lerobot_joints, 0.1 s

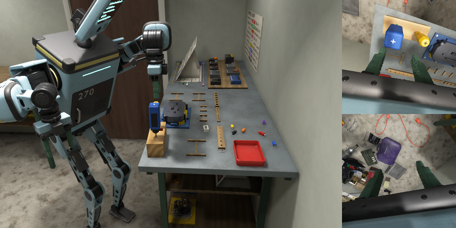R joints 126 84 -92 131 -83 96 -123, 352 -377 144, 1 0 -100, 17 99 0, 70. L joints 140 2 -99 64 -64 94 -88, 534 -22 271, 0 0 -100, -52 85 0, 54. Torso joints 422. Base. Camera 1135 -778 650, -52 73 -44, 83 56 -4
{"right_j1.pos": 125.6, "right_j2.pos": 84.2, "right_j3.pos": -91.6, "right_j4.pos": 131.0, "right_j5.pos": -83.4, "right_j6.pos": 95.7, "right_j7.pos": -123.1, "right_grip.pos": 64, "left_j1.pos": 140.3, "left_j2.pos": 1.8, "left_j3.pos": -99.2, "left_j4.pos": 63.9, "left_j5.pos": -63.7, "left_j6.pos": 94.1, "left_j7.pos": -87.7, "left_grip.pos": 49, "t1.pos": 422.4, "forward.pos": 0.0, "left.pos": 0.0, "turn_left.pos": 0.0}

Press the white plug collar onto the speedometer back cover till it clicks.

{"right_j1.pos": 125.6, "right_j2.pos": 84.3, "right_j3.pos": -91.6, "right_j4.pos": 131.0, "right_j5.pos": -83.4, "right_j6.pos": 95.7, "right_j7.pos": -123.2, "right_grip.pos": 64, "left_j1.pos": 138.5, "left_j2.pos": 8.0, "left_j3.pos": -100.3, "left_j4.pos": 67.8, "left_j5.pos": -65.9, "left_j6.pos": 92.8, "left_j7.pos": -90.1, "left_grip.pos": 49, "t1.pos": 422.3, "forward.pos": 0.1, "left.pos": 0.3, "turn_left.pos": 0.0}
